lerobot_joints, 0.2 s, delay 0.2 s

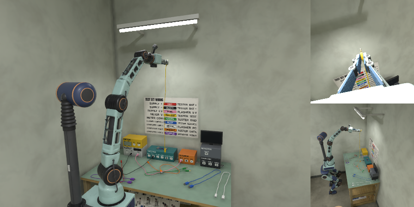R joints 33 6 27 44 -8 47 4, 604 -124 1589, 97 -22 -11, -22 -98 0, 10. Torso joints 234. Base. Camera -755 -580 1510, 92 37 -15, 37 -93 -3
{"j1.pos": 33.3, "j2.pos": 5.7, "j3.pos": 26.5, "j4.pos": 44.0, "j5.pos": -8.2, "j6.pos": 47.1, "j7.pos": 3.7, "grip.pos": 7, "t1.pos": 233.8, "forward.pos": 0.0, "left.pos": 0.0, "turn_left.pos": 0.0}

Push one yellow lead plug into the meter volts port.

{"j1.pos": 33.9, "j2.pos": 5.1, "j3.pos": 26.3, "j4.pos": 44.4, "j5.pos": -7.3, "j6.pos": 47.5, "j7.pos": 3.3, "grip.pos": 0, "t1.pos": 233.8, "forward.pos": 0.0, "left.pos": 0.0, "turn_left.pos": 0.0}
